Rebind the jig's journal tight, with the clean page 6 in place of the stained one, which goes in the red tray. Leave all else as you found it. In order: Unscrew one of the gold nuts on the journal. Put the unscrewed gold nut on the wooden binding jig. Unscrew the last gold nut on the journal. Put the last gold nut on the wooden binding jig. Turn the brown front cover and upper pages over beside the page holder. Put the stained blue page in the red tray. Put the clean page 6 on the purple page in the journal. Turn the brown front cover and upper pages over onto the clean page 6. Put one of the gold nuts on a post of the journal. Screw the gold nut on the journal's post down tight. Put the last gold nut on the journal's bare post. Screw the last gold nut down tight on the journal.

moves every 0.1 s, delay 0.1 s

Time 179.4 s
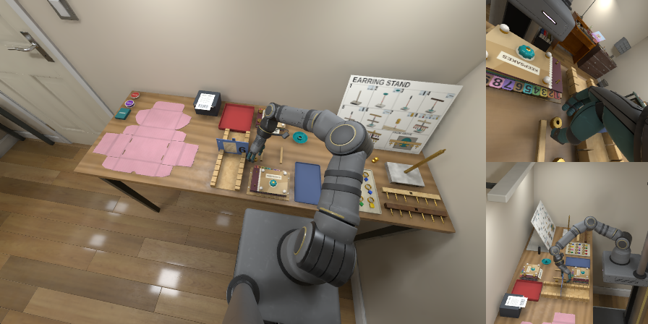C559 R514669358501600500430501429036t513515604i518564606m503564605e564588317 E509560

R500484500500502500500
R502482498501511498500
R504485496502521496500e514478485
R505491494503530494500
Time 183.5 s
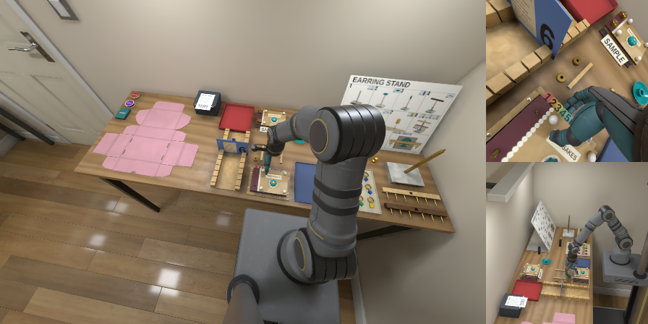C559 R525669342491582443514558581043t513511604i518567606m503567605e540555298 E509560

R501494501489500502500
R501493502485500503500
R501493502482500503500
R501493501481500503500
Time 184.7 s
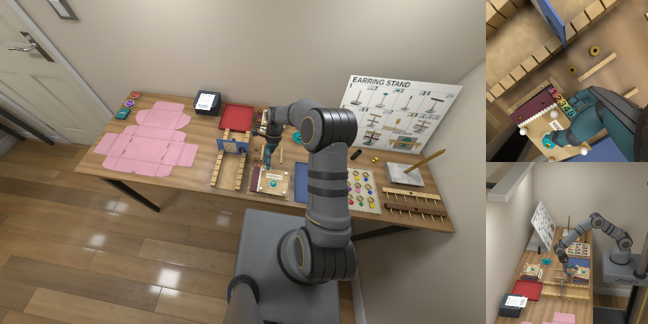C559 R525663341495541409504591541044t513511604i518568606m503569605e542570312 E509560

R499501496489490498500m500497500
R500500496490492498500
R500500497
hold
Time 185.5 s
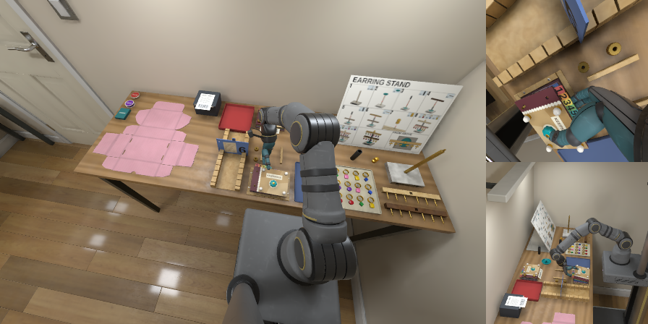C559 R525663339508527404502596527044t513511604i518568605m503567605e539578317 E509560

R501499499499500500500t500506500m500499500
R500499498496498499500t500511500m501500500
R500500497495498499500t500512500i501500501m501500500
R500501497496498499500t500500499i500498501m500499500
R501502497t500501499i500494500m500496499
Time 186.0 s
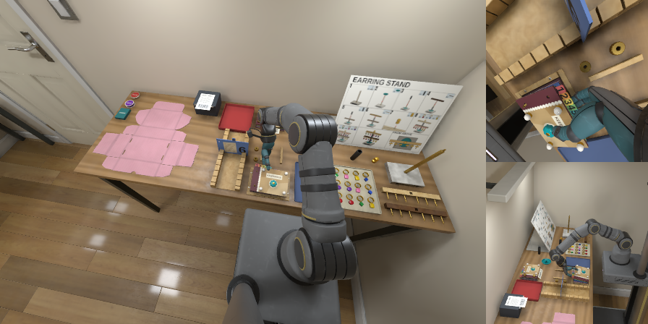C559 R525663339510523403503597523035t513521604i518569605m504568605e538580317 E509560

R501503498t501505498i500490499m500494499
R501504499t501509498i500489498m500494499
R501504499t501511498i500489498m500494499
R501504500i500491499m500494500
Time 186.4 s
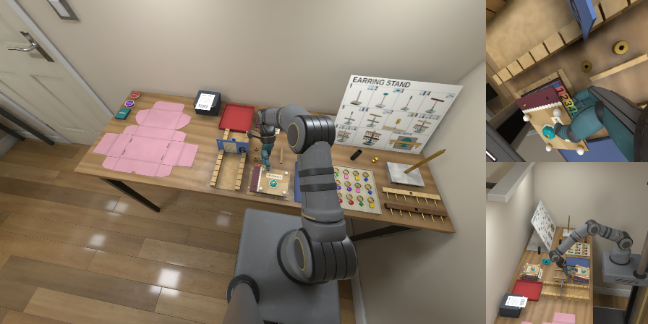C559 R525664339511522403503597523024t514525603i518561605m504563604e538580318 E509560

R501503501t500506499i500492499m500495500
R501503501t500505499i500493499m500495500
R500503501t500504499i500493499m500496500
R500503500t500504499i500493499m500496500
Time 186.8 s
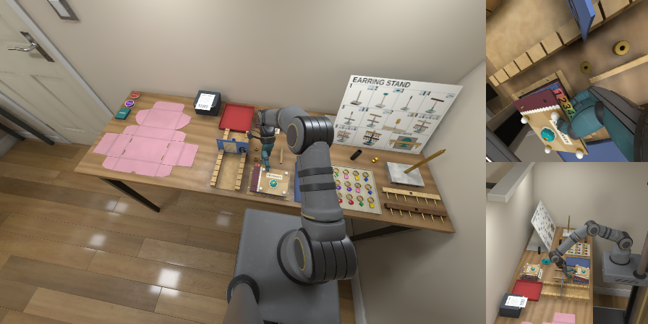C559 R525665339511522403503597522011t514532602i518555604m504557604e538582318 E509560

Rt500505499
Rt500507498i499493498
Rm500498500
Rt501508497
Rt499492502i501501501m500500501
Rt500498501i501500500
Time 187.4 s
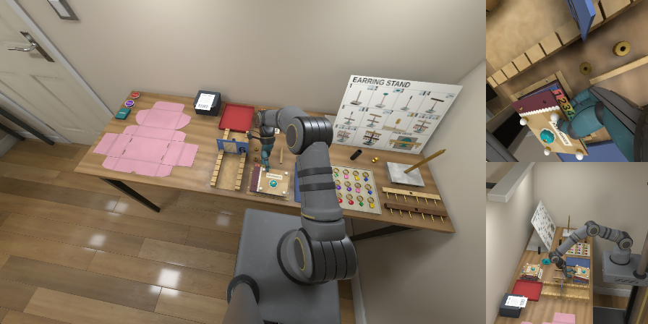C559 R525666339510522403503597523009t513532602i517554604m503554605e538582319 E509560

Rt500506499i500495499m500498499
R501499499t502516495i499489497m500495498
Rt502516494i499489496m500495498
Rt502516494i500488496m500493498
hold
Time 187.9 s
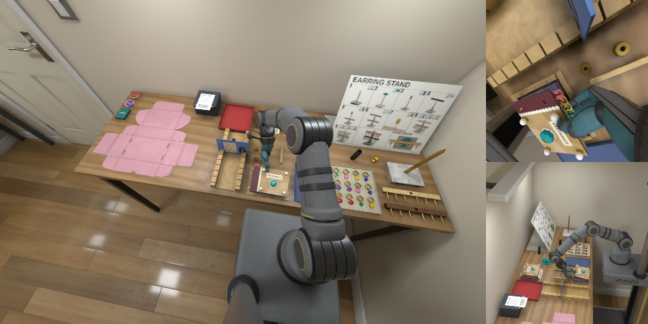C559 R525666339510522403503597523009t513532603i517553605m503554605e538582319 E509560

hold
Ri499488496
hold
hold
hold
hold
Rt501515494
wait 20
Rt501515494
hold
hold
hold
hold
hold
Rt500515494
hold
hold
hold
hold
hold
hold
hold
hold
hold
hold
hold
hold
hold
hold
hold
hold
R501499500497500501500
R501499500495500501500
R501499500492500502500
R501498501492500502500
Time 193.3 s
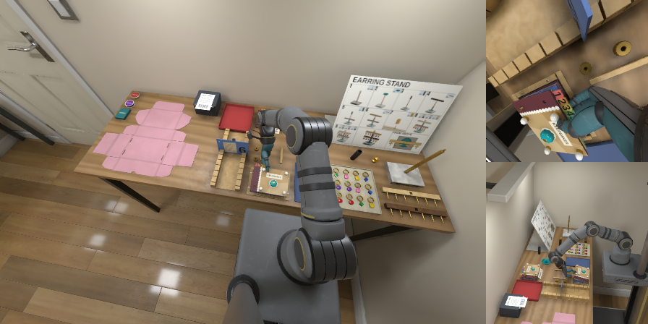C559 R525666339510520403502598520008t513532603i517553605m503553605e538584319 E509560

R501498501491500502500
R501497500491500501500t501516493
R501497500492500501500m501495498
R501497500493500501500t500516493
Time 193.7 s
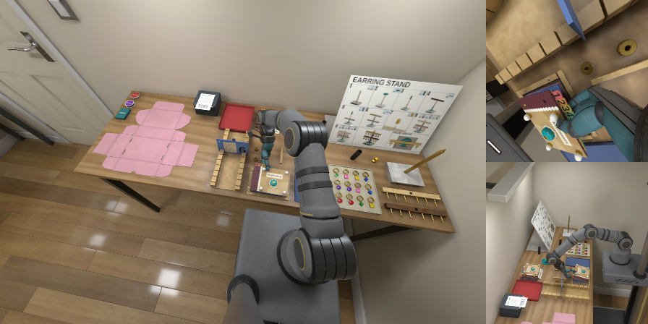C559 R525665340510509401500600509008t513531603i517553605m503552605e538590321 E509560

R501496500495500501500
R500496499
R500495500m500494498
R500495499499500500500
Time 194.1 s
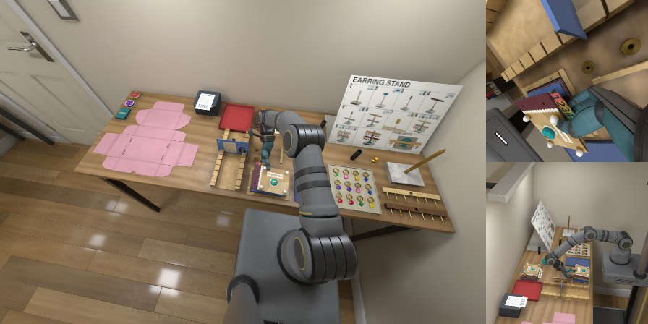C559 R525664340510504401499600504009t512531603i517552605m504553605e538592322 E509560

R501494500
R501493500t502517493
R501493500i500489496
R501492500
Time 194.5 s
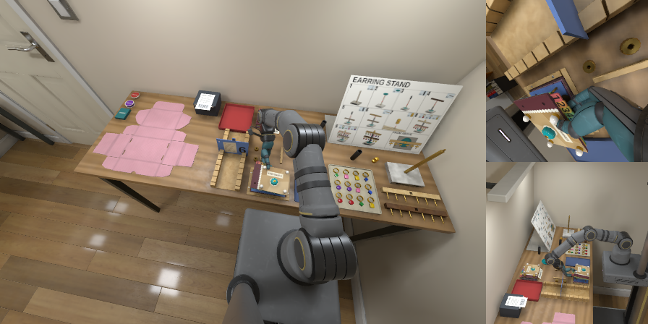C559 R525662340510504401499600504009t512531603i517552605m503553605e538591322 E509560

R501492499
R501491500
hold
hold
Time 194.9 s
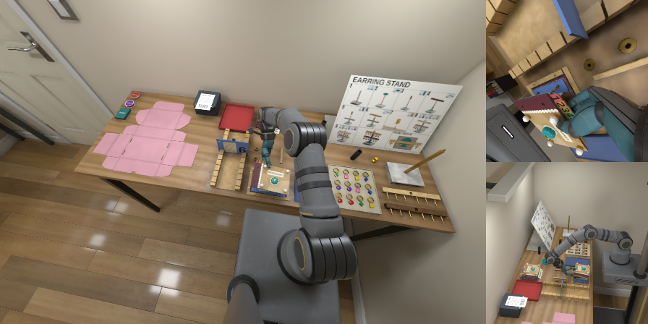C559 R525660340510504401499600504009t512531603i518552605m503553605e538589321 E509560

Rt503517493
hold
hold
hold
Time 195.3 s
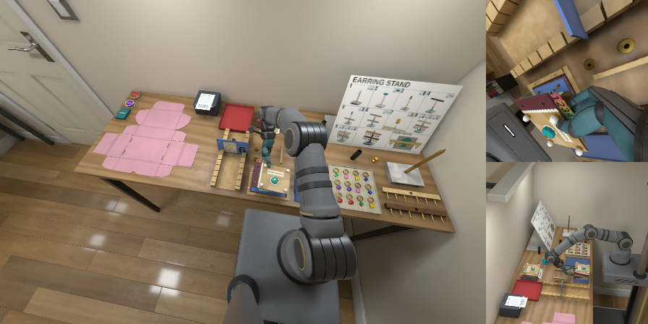C559 R525659340510504401499600504009t513531603i518552605m503553605e538589321 E509560

hold
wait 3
R500493499
R500487498500498500500
R498483496500493500500
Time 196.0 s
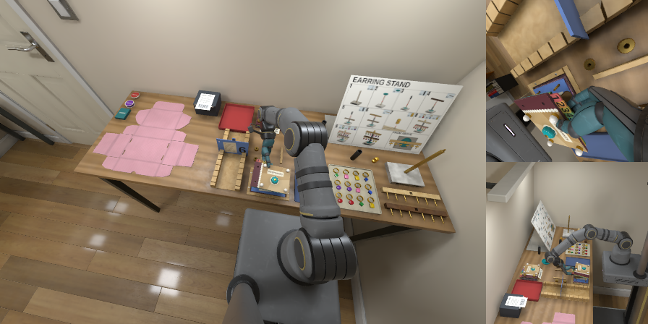C559 R525658340510504401499600504009t513531603i518552605m503553605e538589321 E509560

R495483493500486500500
R492483489501478500500
R490482485501472499500
R488481482501466499500
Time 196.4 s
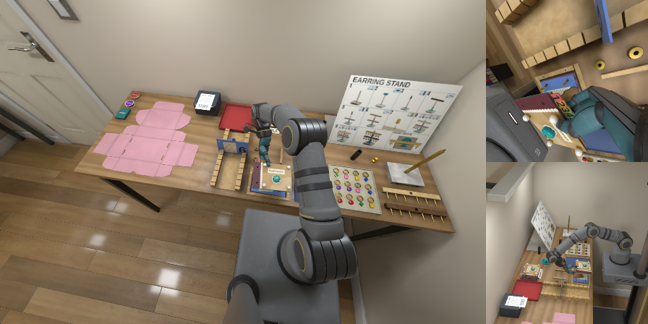C559 R524652337532505405499600505009t513531603i518552605m503553605e534582318 E509560

R486481481501463499500
R485482481502461500500
R484483482502461500500
R483485482502460500500
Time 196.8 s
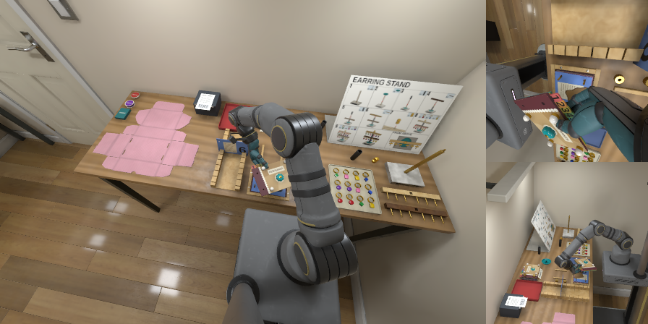C559 R520647332565506424498600506009t513531603i518552605m503553605e528575313 E509560

R483487483501460499500t503518492
R482490485502460500500
R482493486502461500500
R481495487502461501500
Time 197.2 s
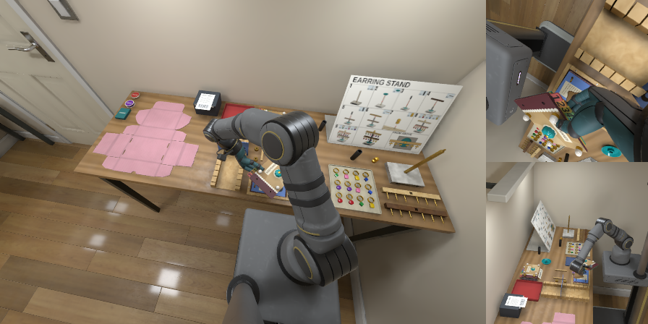C559 R515643328593507463495600506009t513531603i518552605m503553605e521567305 E509560

R481496488502461500500
R481498490502461501500
R481500491501461501500e496487481
R481502492501461501500i499489496
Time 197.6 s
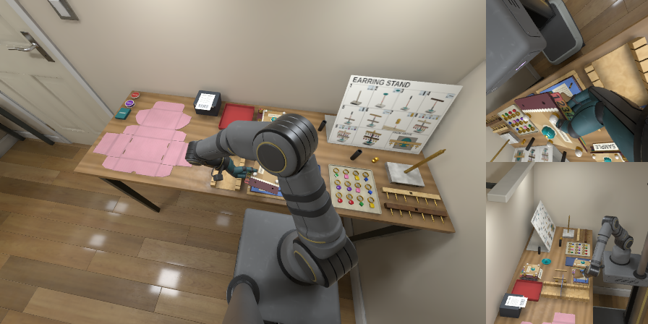C559 R509642325599508509491599506009t513531603i518552605m503553605e517561297 E509560

R481504493501461501500
R480506495501461502500
R479508497501460502500
R479510499501460502500
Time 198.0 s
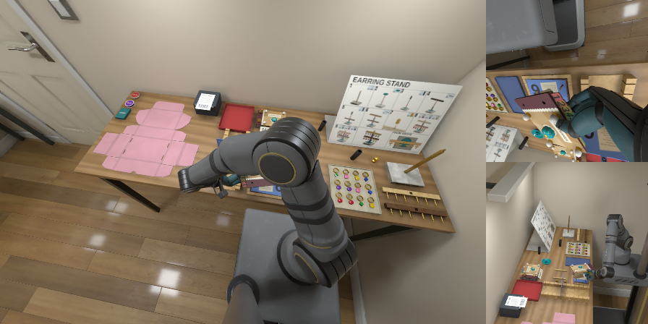C559 R501644325585509553488599502009t513531603i518552605m503553605e516557290 E509560

R478513500501460502500
R478515503500461502500
R478517504500462502500
R479516505500465502500
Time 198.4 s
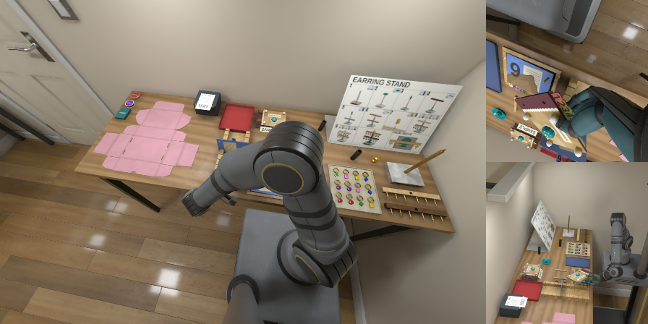C559 R491649326546510588486599496009t513531603i518552605m503553605e516554286 E509560

R481516505500469502500
R486517504500476502500
R491519503500482501500
R495518502
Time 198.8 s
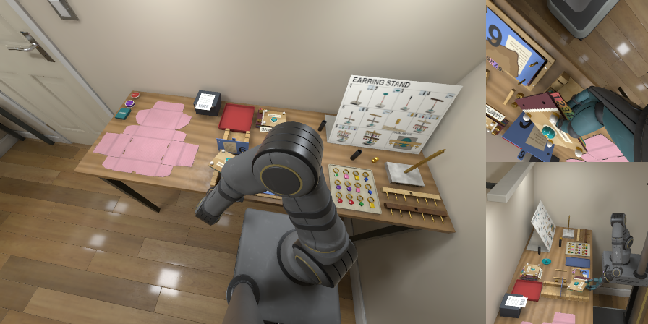C559 R484654328518511598486599492009t513531603i518552605m503553605e516554286 E509560

R498516501500495500500
hold
R501504501
hold
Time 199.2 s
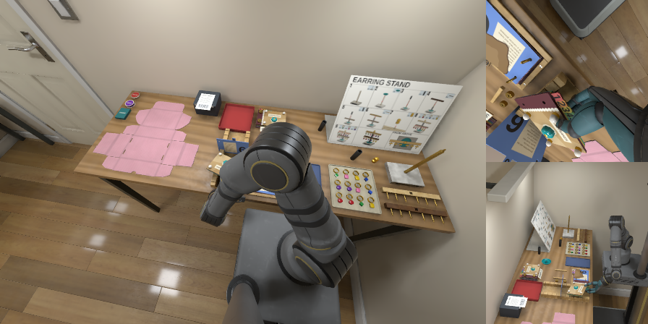C559 R483659328512511599487599491009t513531603i518552605m503553605e513558288 E509560

hold
hold
Rm500495498
hold
hold
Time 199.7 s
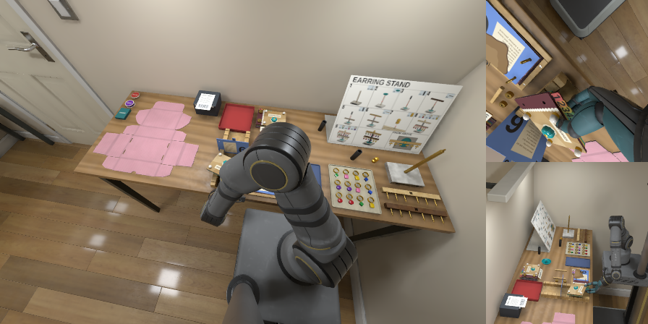C559 R483660328512511599487599491009t513531603i518552605m503553605e513558289 E509560

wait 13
R502501500
R502502501500499499500
R502504501500499498500
R501504501501498498500
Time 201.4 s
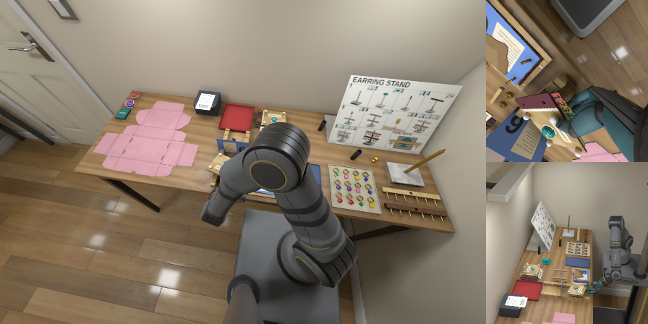C559 R483660328511511599487599490009t513531603i518552605m503553605e513558289 E509560

R501504501501499498500
R501503500501499498500
R502502501500499499500
hold
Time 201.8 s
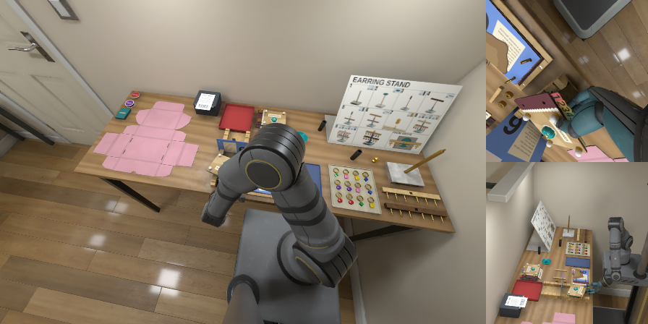C559 R483662329510510599490599491009t513531603i518552605m503553605e511559290 E509560

hold
R501499500
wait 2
R500498500500503497500t501509496i499495498m500497499
R500496500499506494500t499500500i500499500m500499500
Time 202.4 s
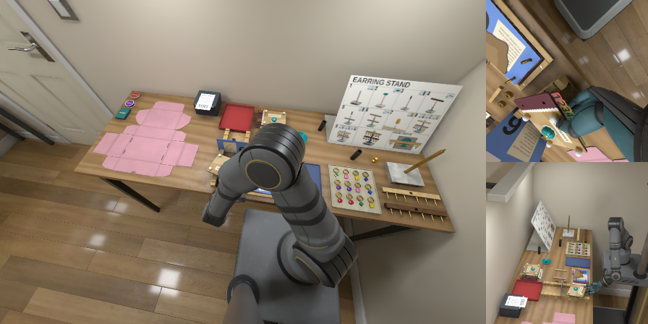C559 R483662329510510599491599491009t513531603i518552605m503553605e511560290 E509560

R500496501497506495500t500499500i500501500m500501500
R501498501495504498500t500499500i500501500m500502500
R502500502491501502500t500499500i500502500m500503500
R502502502487500503500t500498500i500502500m500503500
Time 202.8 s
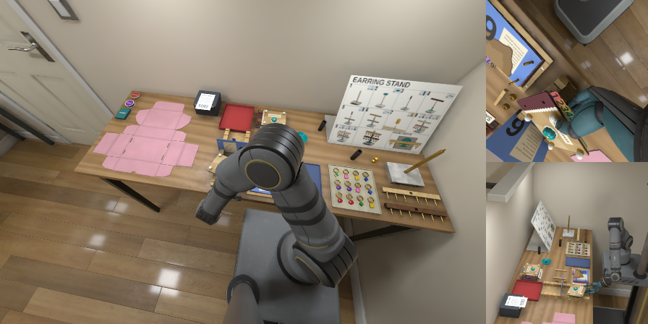C559 R483661329516514598494599487013t513529604i518555605m503555605e511560290 E509560

R501504503483499504500t500492500i500506500m500505500
R501507503482499503500t500492501i500507500
R501507504482499504500t500493501i500506500m500503500
R501507503483499503500i500503500m500502500
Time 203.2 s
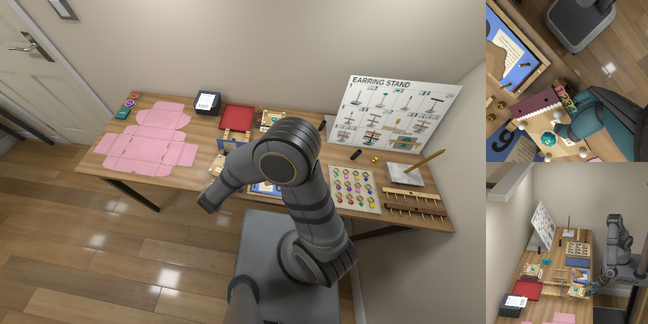C559 R483664329515532594491595469026t513523604i518561605m503561605e516557291 E509560

R501504503488500503500t500498500i500499500
Ri500497500
Rt500499500m500498500
Ri500498500
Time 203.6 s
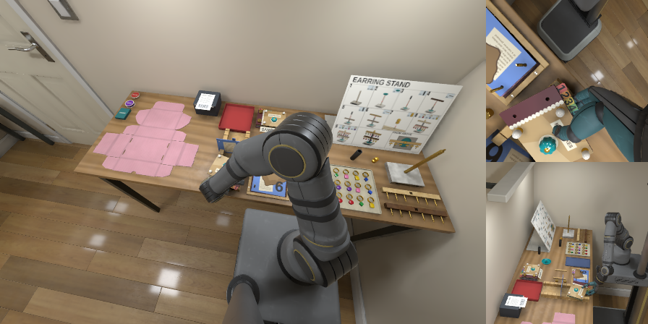C559 R483666330513545588488589457028t513520604i518560605m503561605e521556292 E509560

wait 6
R500500497498499500500t500497500i500503500m500503500
R498501492496499501500
R497501483t500497500
R497498475496501501500
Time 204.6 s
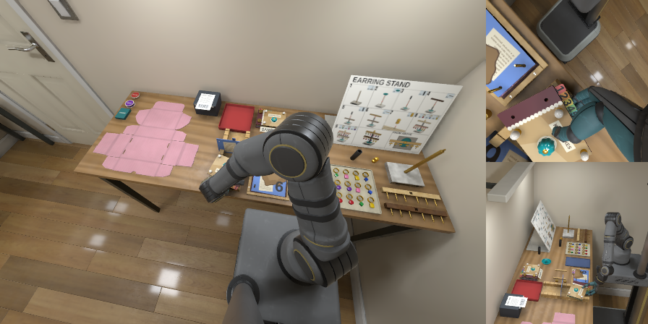C559 R483666328512547587488588454032t512517604i518562605m503562605e521556292 E509560

R498483473491502501500
R500469477484506503500
R505465485484517504500
R510470492489528505500
